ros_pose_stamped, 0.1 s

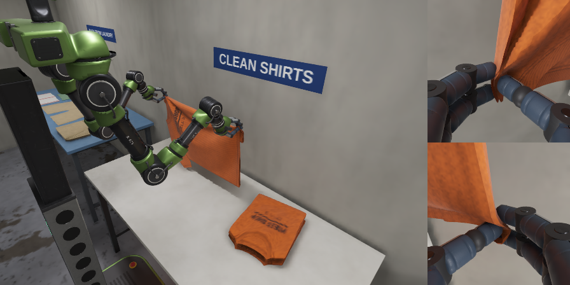R 653 -303 471, 92 1 -40, 40 0 92, 0, tips 0 -5 142, 12 5 147, -12 5 147. L 643 327 471, 92 1 -40, -40 0 -92, 0, tips 0 7 145, 12 -10 147, -12 -9 147. Base. Camera -173 -1034 1017, 59 64 -50, 74 -68 -1
right_pose: {position: {x: 0.6528, y: -0.3027, z: 0.4714}, orientation: {x: 0.589, y: 0.594, z: 0.390, w: 0.384}}
right_gripper: {position: 0.0000}
right_thumb: {thumb_x: 0.0000, thumb_y: -0.0054, thumb_z: 0.1420}
right_index: {index_x: 0.0115, index_y: 0.0054, index_z: 0.1474}
right_middle: {middle_x: -0.0115, middle_y: 0.0053, middle_z: 0.1471}
left_pose: {position: {x: 0.6430, y: 0.3271, z: 0.4711}, orientation: {x: -0.595, y: 0.589, z: -0.384, w: 0.389}}
left_gripper: {position: 0.0000}
left_thumb: {thumb_x: 0.0000, thumb_y: 0.0070, thumb_z: 0.1446}
left_index: {index_x: 0.0115, index_y: -0.0097, index_z: 0.1471}
left_middle: {middle_x: -0.0115, middle_y: -0.0091, middle_z: 0.1474}
base: {forward: 0.0000, left: 0.0000, turn_left: 0.000}

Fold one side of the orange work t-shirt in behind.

right_pose: {position: {x: 0.6258, y: -0.3033, z: 0.4486}, orientation: {x: 0.593, y: 0.598, z: 0.384, w: 0.379}}
right_gripper: {position: 0.0001}
right_thumb: {thumb_x: 0.0000, thumb_y: 0.0147, thumb_z: 0.1304}
right_index: {index_x: 0.0115, index_y: -0.0166, index_z: 0.1350}
right_middle: {middle_x: -0.0115, middle_y: -0.0162, middle_z: 0.1351}
left_pose: {position: {x: 0.6160, y: 0.3264, z: 0.4482}, orientation: {x: -0.599, y: 0.593, z: -0.379, w: 0.383}}
left_gripper: {position: 0.0003}
left_thumb: {thumb_x: 0.0000, thumb_y: -0.0196, thumb_z: 0.1285}
left_index: {index_x: 0.0115, index_y: 0.0133, index_z: 0.1352}
left_middle: {middle_x: -0.0115, middle_y: 0.0147, middle_z: 0.1351}
base: {forward: 0.0001, left: -0.0001, turn_left: 0.000}
